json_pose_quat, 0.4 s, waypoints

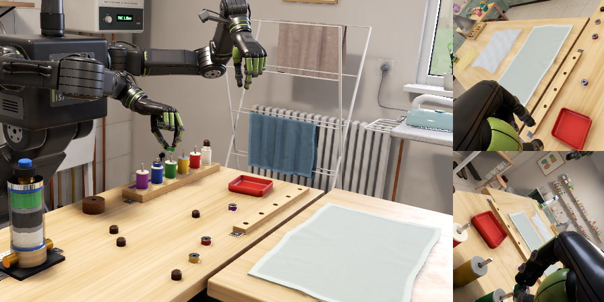R 397 73 118, 46 -14 -88, 84 38 38, 9, tips 16 30 124, 24 51 125, 6 56 126, -10 43 56, -22 42 51. L 520 222 282, 0 0 -100, -88 47 0, 8, tips 15 -30 125, 16 -64 126, 6 -43 74, -10 -40 66, -21 -39 59. Base. Camera 1220 -1014 476, -50 83 -26, 85 53 6
{"right": {"position": [0.397, 0.073, 0.118], "rotation": [0.234, 0.552, 0.797, 0.077], "gripper": 0.009, "thumb": [0.016, 0.030, 0.124], "index": [0.024, 0.051, 0.125], "middle": [0.006, 0.056, 0.126], "ring": [-0.010, 0.043, 0.056], "little": [-0.022, 0.042, 0.051]}, "left": {"position": [0.520, 0.222, 0.282], "rotation": [0.000, 0.513, -0.858, 0.000], "gripper": 0.008, "thumb": [0.015, -0.030, 0.125], "index": [0.016, -0.064, 0.126], "middle": [0.006, -0.043, 0.074], "ring": [-0.010, -0.040, 0.066], "little": [-0.021, -0.039, 0.059]}, "base": [0.000, 0.000, 0.000]}

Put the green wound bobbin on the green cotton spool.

{"right": {"position": [0.398, 0.073, 0.116], "rotation": [0.190, 0.562, 0.799, 0.093], "gripper": 0.000, "thumb": [0.016, 0.036, 0.122], "index": [0.023, 0.049, 0.124], "middle": [0.006, 0.049, 0.122], "little": [-0.021, 0.042, 0.052]}, "left": {"index": [0.015, -0.064, 0.126]}}
